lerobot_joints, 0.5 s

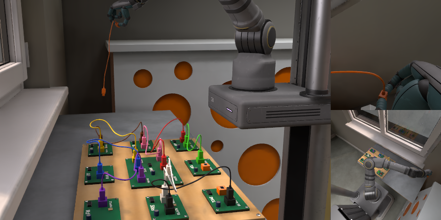R joints -41 48 -102 111 -92 -35 112, 458 -310 1142, 13 -43 -89, 81 -47 34, 4, tips 15 27 90, 15 49 92, 5 38 53. Torso joints 582. Base. Camera 542 1076 1133, -18 -96 -22, -98 19 -1
{"j1.pos": -41.4, "j2.pos": 48.3, "j3.pos": -102.3, "j4.pos": 111.3, "j5.pos": -92.3, "j6.pos": -34.9, "j7.pos": 111.5, "grip.pos": 4, "thumb_x.pos": 14.9, "thumb_y.pos": 27.2, "thumb_z.pos": 90.2, "index_x.pos": 15.2, "index_y.pos": 48.9, "index_z.pos": 91.7, "middle_x.pos": 5.2, "middle_y.pos": 37.7, "middle_z.pos": 53.5, "t1.pos": 582.5, "forward.pos": 0.0, "left.pos": 0.0, "turn_left.pos": 0.0}

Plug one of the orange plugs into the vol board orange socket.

{"j1.pos": -41.3, "j2.pos": 48.4, "j3.pos": -102.7, "j4.pos": 110.7, "j5.pos": -93.2, "j6.pos": -35.3, "j7.pos": 113.0, "grip.pos": 0, "thumb_x.pos": 15.7, "thumb_y.pos": 31.2, "thumb_z.pos": 88.2, "index_x.pos": 15.3, "index_y.pos": 45.7, "index_z.pos": 90.4, "middle_x.pos": 5.2, "middle_y.pos": 37.7, "middle_z.pos": 53.6, "t1.pos": 582.5, "forward.pos": 0.0, "left.pos": -0.1, "turn_left.pos": 0.0}
